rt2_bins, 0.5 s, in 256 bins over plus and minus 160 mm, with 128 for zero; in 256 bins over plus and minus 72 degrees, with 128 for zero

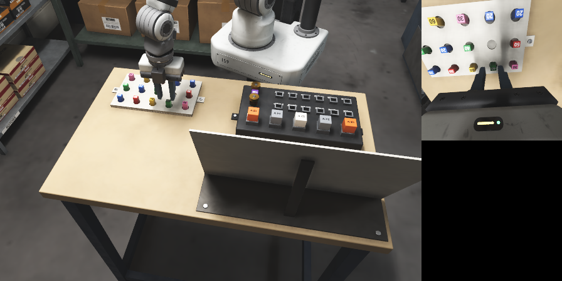R 475 -61 52, 0 0 -100, -38 92 0, 27. Base. Camera 1002 433 679, -54 -36 -76, -53 85 -2

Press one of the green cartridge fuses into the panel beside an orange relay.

0 127 131 112 128 128 128 198 128 128 128
